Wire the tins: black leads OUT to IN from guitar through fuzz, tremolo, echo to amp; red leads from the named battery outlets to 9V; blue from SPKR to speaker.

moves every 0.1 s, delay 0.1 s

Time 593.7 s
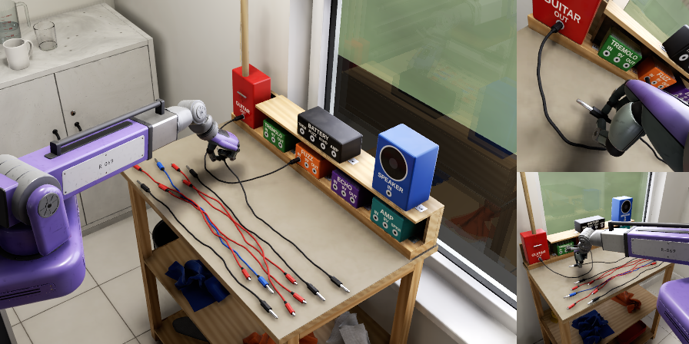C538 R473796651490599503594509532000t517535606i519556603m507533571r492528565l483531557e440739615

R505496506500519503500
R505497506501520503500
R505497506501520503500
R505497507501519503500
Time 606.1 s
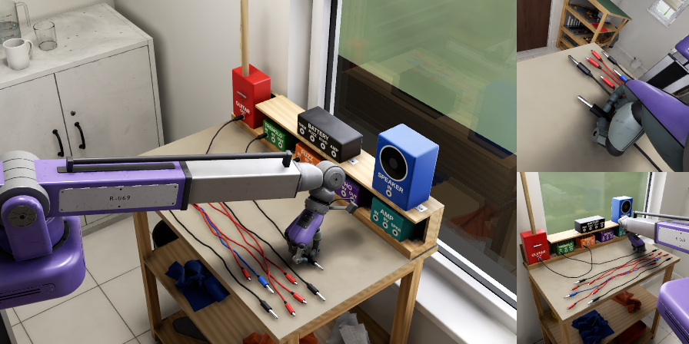C538 R531806555507599492430500429000t518535603i519560604m507533580r492530573l483530563e521752573

Rm500499496r500499496
hold
Rm500500497r500500496l500501498
hold
R499499499t500508496i502490495m500501499l500500501
R499498499t502516491i504483489
R499495499t503522485i506477483m500500499r500500497l501500501
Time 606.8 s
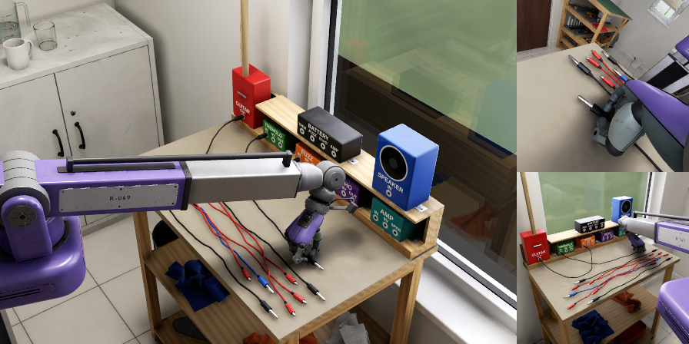C538 R531806555507599492430500429000t518536603i519560603m507532574r492529568l483531559e521752573

R500491499t503523484m500500497l501500499
R498486501501499499500t503524483i505478482r500500496
R495480504501497498500m500500497l500500499
R492479510500493498500r500500497
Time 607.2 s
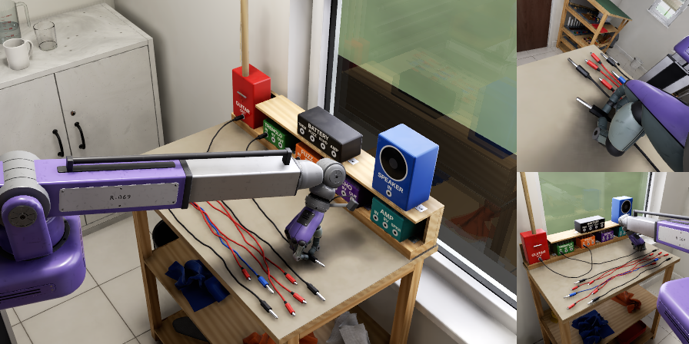C538 R531803555508599493430500429000t517536603i519558603m507533572r492529566l483531558e521749573

R491482517500488499500
R491487523499484501500
R492491526498481502500
R492493527498481502500t506524481i505479483m500500499l501500500
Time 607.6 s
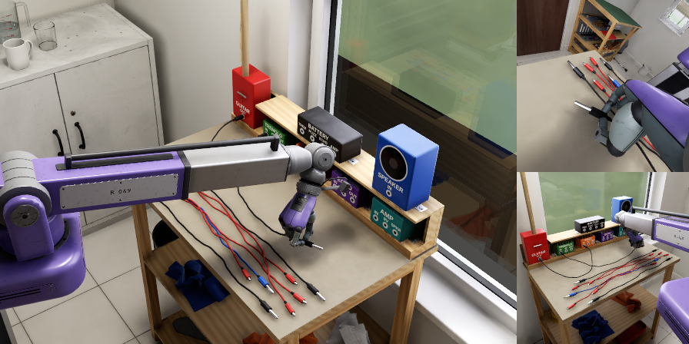C538 R528796562510599494442501419000t516537604i520558603m507533571r492529565l483531557e513742580

R492493528498481503500
R492494529498481502500
R492495529499480501500
R492495529499481500500
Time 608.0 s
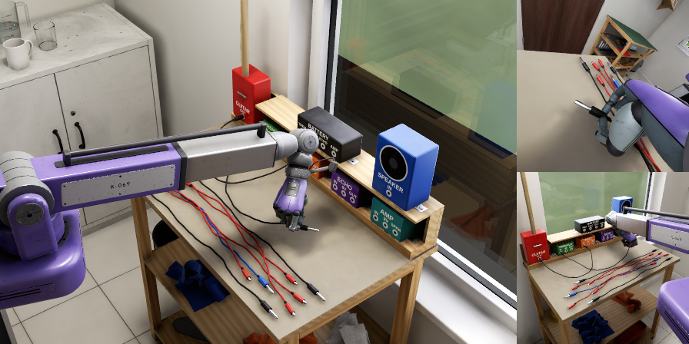C538 R525794574508599493466496406000t516537604i519558603m507533570r492529564l483531557e505741592

R492495529499481500500
R492496529499480500500
R492497529499480500500
R492497529499481500500
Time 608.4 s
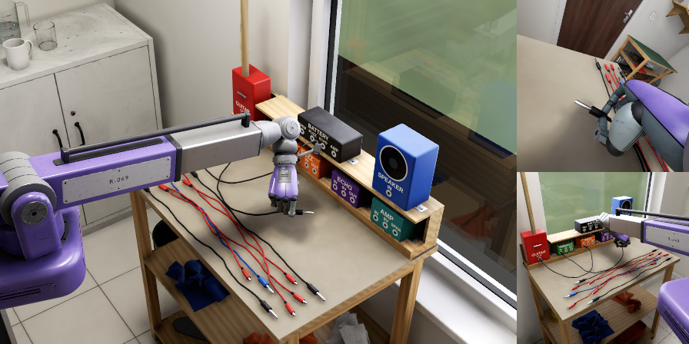C538 R522792586509599494493494400000t517537604i519558603m507533570r492529564l483531557e495741603

R493497529499481500500
R493497529499480500500
R493498529499480500500
R493498528499481500500t505524480i505479484
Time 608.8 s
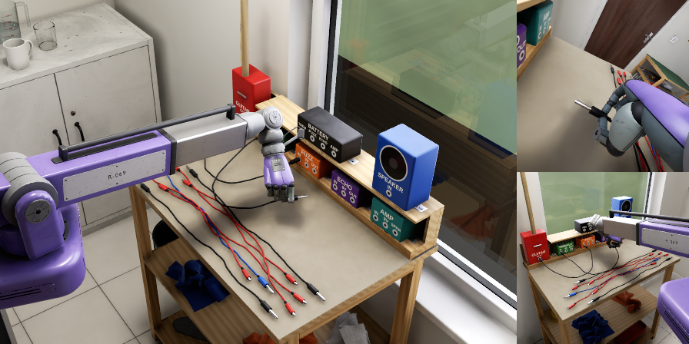C538 R519791598511599494521492403000t517537604i519558603m507533570r492529564l483531557e485740611

R492498529499481500500
R495499527499482499500
R499501524500483499500
R504503519500486499500
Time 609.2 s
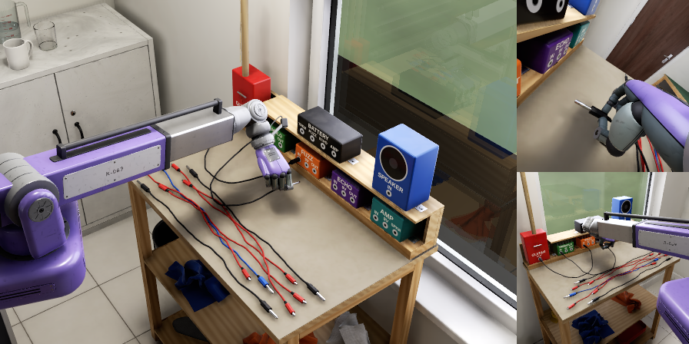C538 R516791610512599495546490412000t517537604i519558604m507533570r492529564l483531557e476741618

R509506513500491500500
R509506508500496500500
R505503503
hold
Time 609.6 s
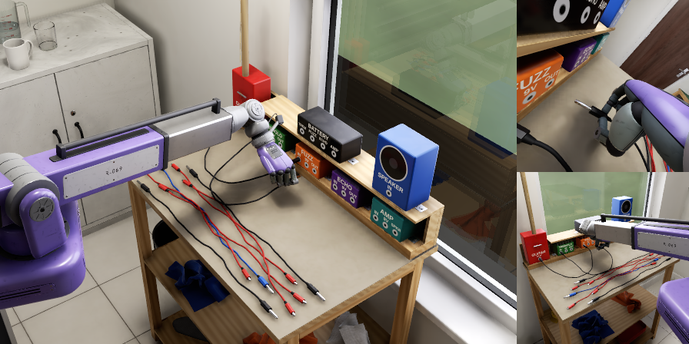C538 R519793617513599496558489419000t517537604i519558604m507533570r492529564l483531557e476743621

hold
R504500502501501497500t505524479
R508501505501502495500
R511501508500503494500
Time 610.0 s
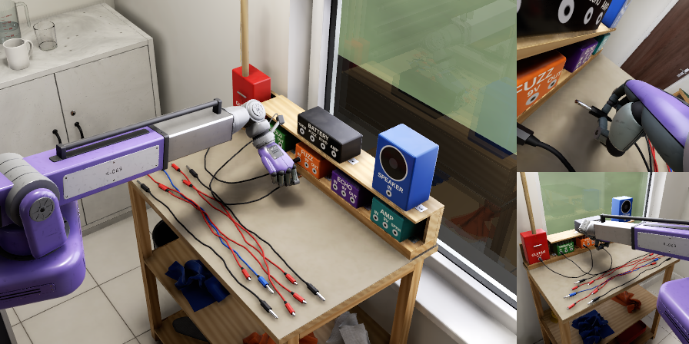C538 R520794618514599497557489419000t517537604i519558604m507533570r492529564l483531557e476743622

R513500509500503495500
R513500509500502496500
R511500507501501497500
R508499505
